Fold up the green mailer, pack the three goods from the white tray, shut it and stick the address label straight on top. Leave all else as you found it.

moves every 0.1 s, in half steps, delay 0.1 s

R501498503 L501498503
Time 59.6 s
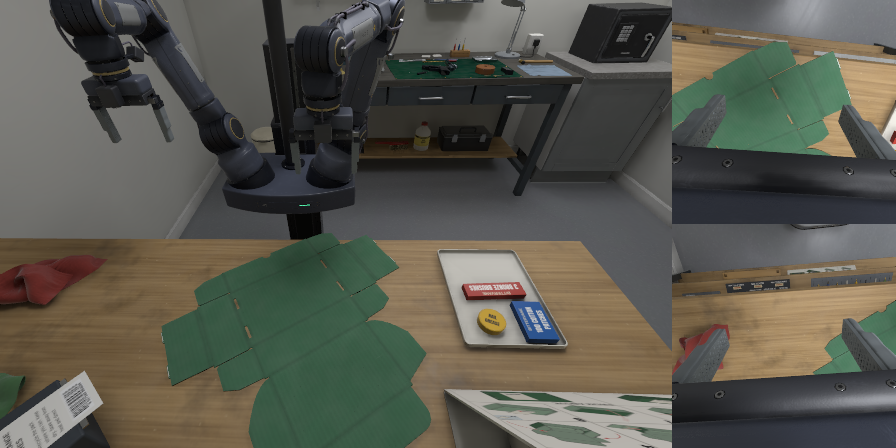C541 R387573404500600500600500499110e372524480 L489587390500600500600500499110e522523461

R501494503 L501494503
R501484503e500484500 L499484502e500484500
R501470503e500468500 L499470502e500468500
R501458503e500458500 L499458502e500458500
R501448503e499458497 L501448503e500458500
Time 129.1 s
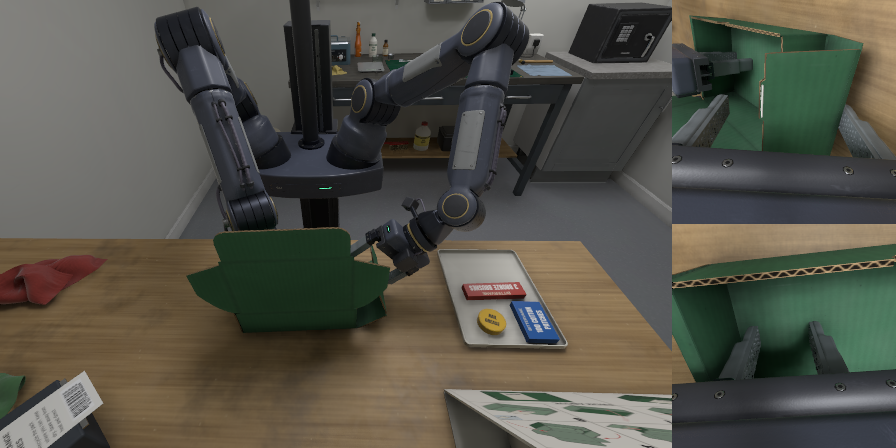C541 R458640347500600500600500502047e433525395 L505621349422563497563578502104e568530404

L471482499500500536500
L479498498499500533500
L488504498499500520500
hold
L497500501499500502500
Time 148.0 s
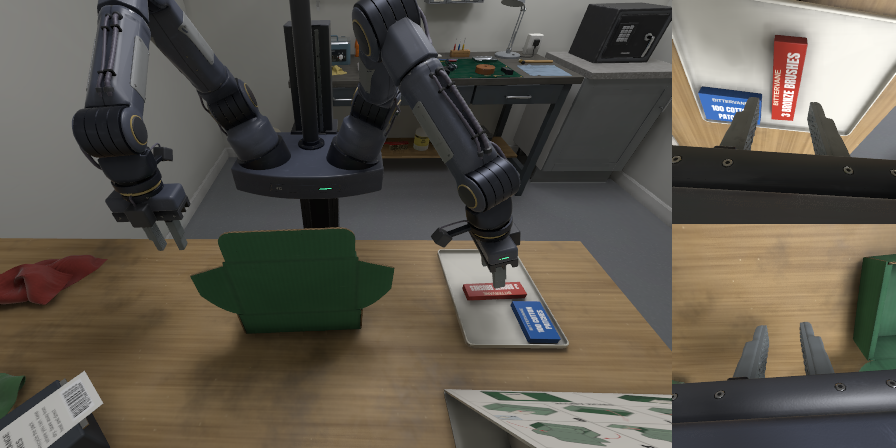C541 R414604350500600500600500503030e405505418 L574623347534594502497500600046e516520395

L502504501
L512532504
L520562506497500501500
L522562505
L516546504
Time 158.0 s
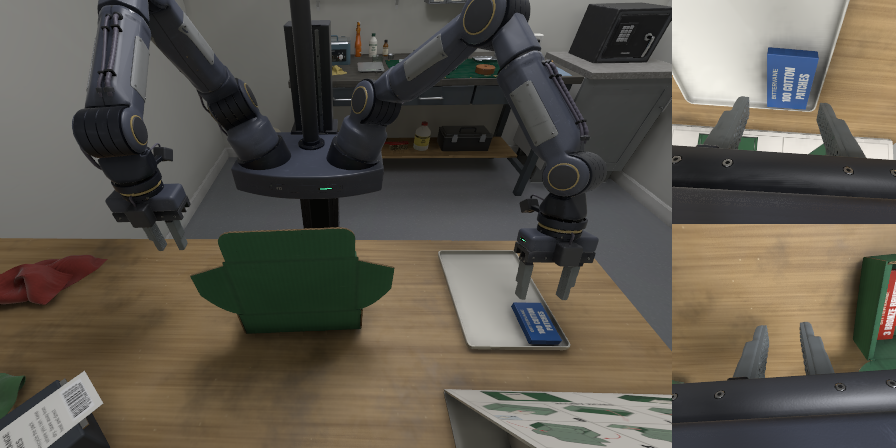C541 R414604350500600500600500503030e405505417 L591628331499594466600500497065e567523410

L503566481
L500544487
L497528492
L497516496
L496508498
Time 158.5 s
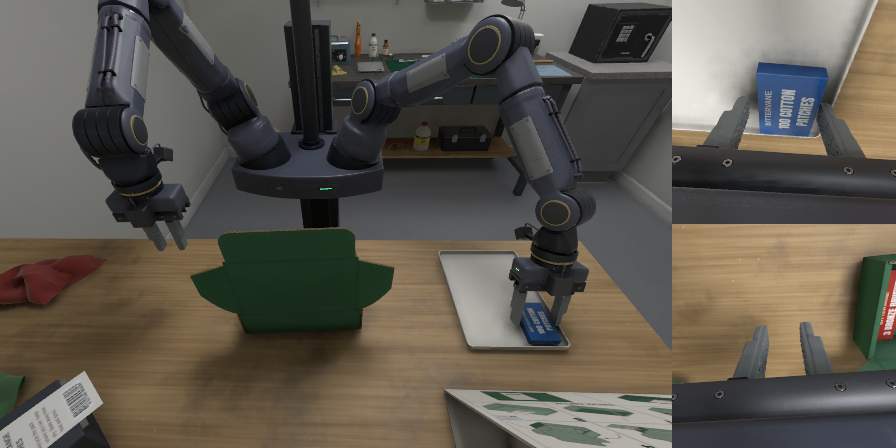C541 R414604350500600500600500503030e405505418 L591638328499594466600500497065e569532404

L496506500
L497502501
hold
L499498502500500500497
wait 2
L499498502500500500496
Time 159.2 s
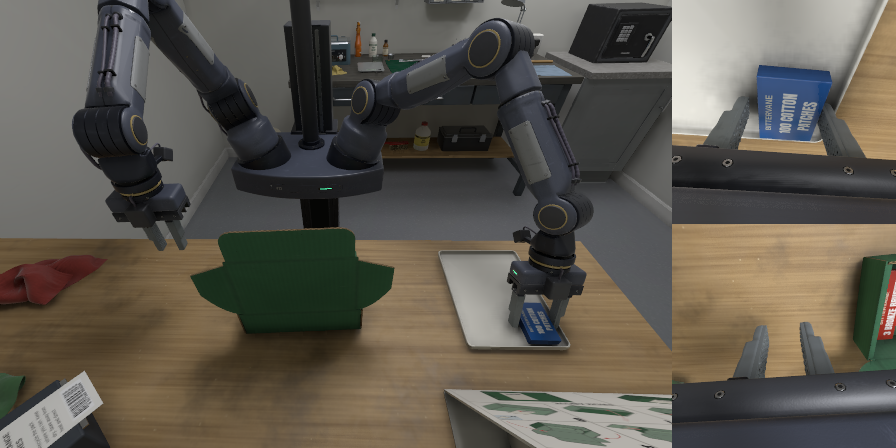C541 R414604350500600500600500503030e405505417 L591639328499594466600500497063e569533403

hold
L499498502500500500497
hold
L499498502500500500497
hold
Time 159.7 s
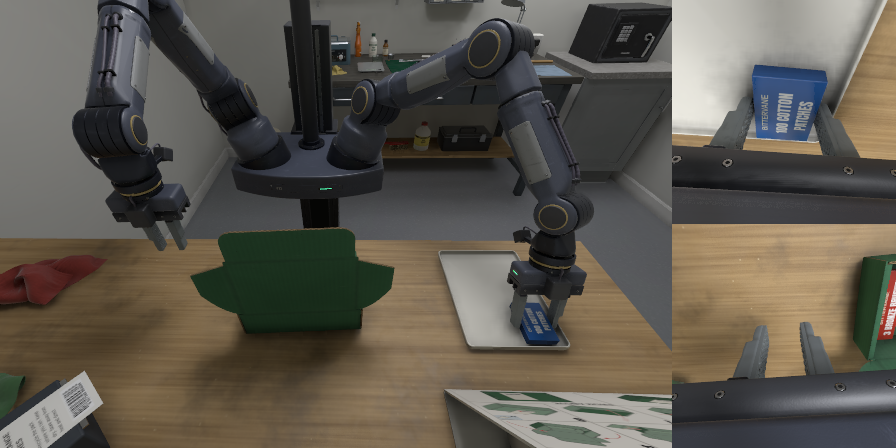C541 R414604350500600500600500503030e405505417 L591639328499594466600500497056e569533403

L499498502500500500497
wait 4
L496446503
L488398505
L455396517498498499500
L419428530500496500500
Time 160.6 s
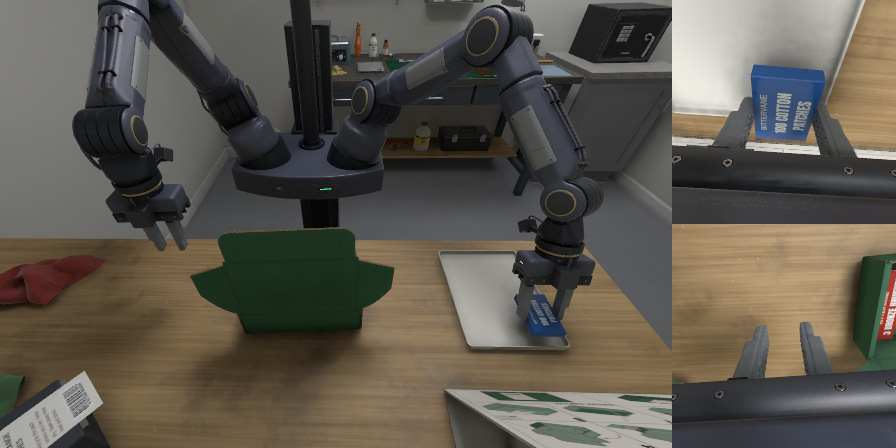C541 R415604350500600500600500503030e405505418 L589626329499594466600500497055e564522409

L398460537
L389480540500498500500
L386488542500498500500
L385488544500496500500
L386488542
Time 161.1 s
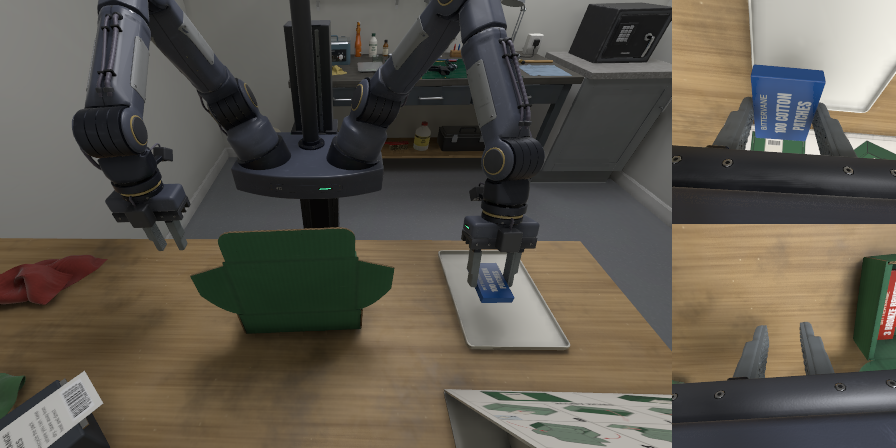C541 R414604350500600500600500503030e405505417 L560617339500594466600500500055e549507416

L382488540500498500500
L386490533502498501500
L383492525502496501500
L378498514
L377502504
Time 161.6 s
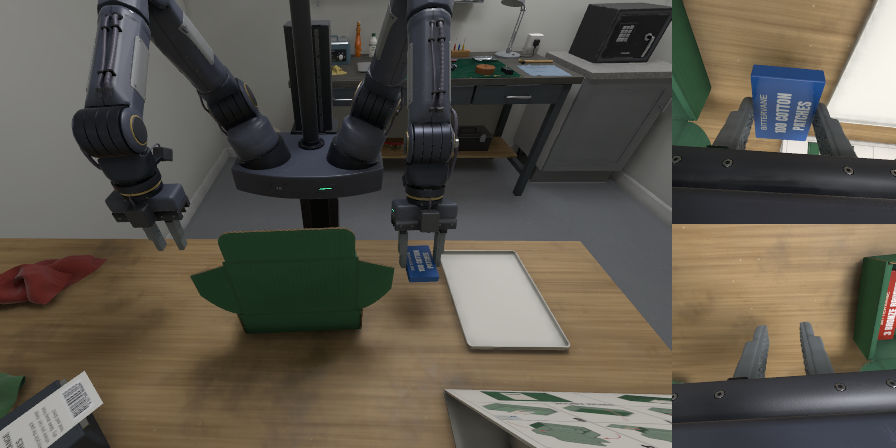C541 R414604350500600500600500503030e405505417 L528615348501594466600500503055e529500419

L377502499
L377502497
L380504497499500502500
L386504498
L432500501
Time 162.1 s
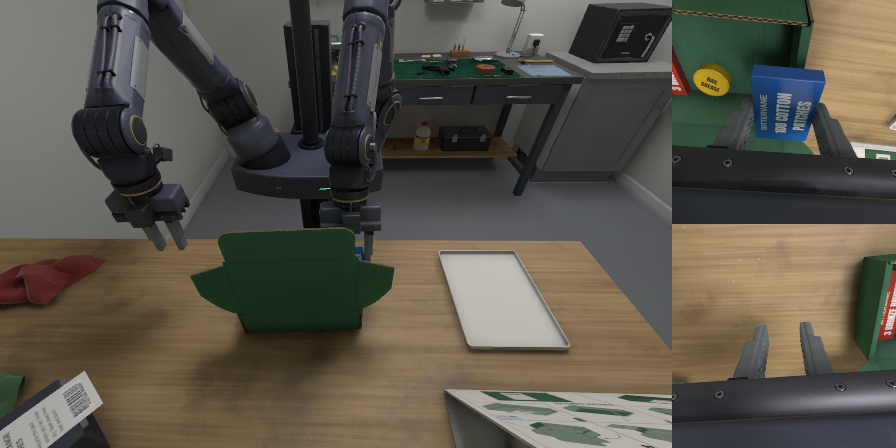C541 R414604350500600500600500503030e405505417 L495616347501594466600500504055e505503417

L477500501
hold
hold
hold
L501498503
